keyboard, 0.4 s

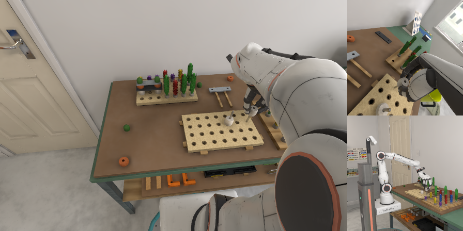R 337 503 466, 0 100 1, 96 -1 27, 26, tips 22 42 176, 34 88 178, 9 90 177, -14 61 79, -31 59 72. Base. Camera 629, 0 76 65, 100 0 0

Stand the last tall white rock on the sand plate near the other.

> f45 x15
